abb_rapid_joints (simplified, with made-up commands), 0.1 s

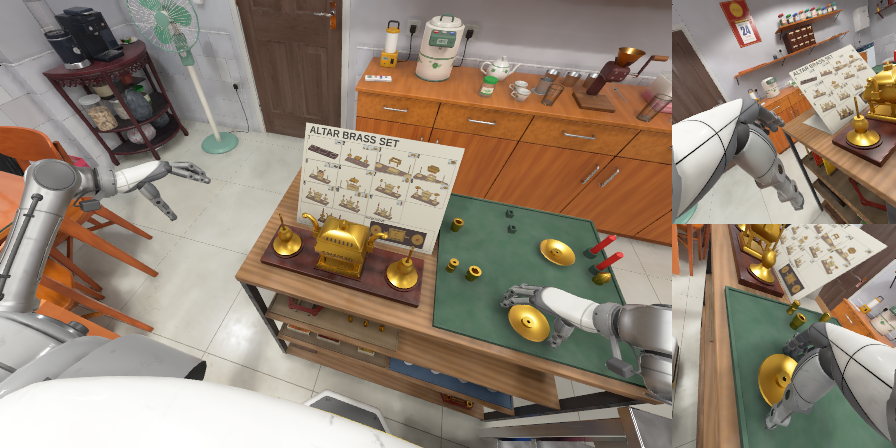R joints 49 87 -100 120 22 -7 43, 466 -344 25, 1 1 -100, 64 77 1, 99, tips 9 -7 134, 24 108 135, 7 108 135, -11 109 131. L joints -13 48 34 114 93 -69 -20, 466 523 178, 25 -38 -89, -88 30 -38, 104, tips 9 10 133, 25 -112 135, 6 -113 135, -11 -113 131. Torso joints 801. Base. Camera 126 23 654, 60 19 -77, 30 -95 0
T_ROB_R: MoveAbsJ [49.0,86.5,-99.9,119.8,21.7,-7.2,43.1], v10, fine, tool0;
T_ROB_R: g_MoveTo 98.8;
T_ROB_R: Set_thumb [9.2,-6.7,133.8];
T_ROB_R: Set_index [24.5,108.1,135.0];
T_ROB_R: Set_middle [6.9,108.4,135.2];
T_ROB_R: Set_ring [-11.2,109.2,131.0];
T_ROB_L: MoveAbsJ [-13.3,48.1,34.2,114.1,92.7,-68.7,-20.2], v10, fine, tool0;
T_ROB_L: g_MoveTo 103.7;
T_ROB_L: Set_thumb [8.8,10.0,133.1];
T_ROB_L: Set_index [24.9,-112.4,134.9];
T_ROB_L: Set_middle [6.5,-112.6,135.3];
T_ROB_L: Set_ring [-11.3,-113.2,131.3];
Set_torso [800.7];
Set_base [0.0,0.0,0.0];

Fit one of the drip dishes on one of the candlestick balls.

T_ROB_R: MoveAbsJ [48.6,86.5,-99.6,119.7,21.5,-7.3,43.1], v20, fine, tool0;
T_ROB_R: g_MoveTo 97.4;
T_ROB_R: Set_thumb [9.9,-5.3,133.8];
T_ROB_R: Set_index [24.5,105.6,135.0];
T_ROB_R: Set_middle [6.9,106.4,135.2];
T_ROB_R: Set_ring [-11.2,107.1,131.0];
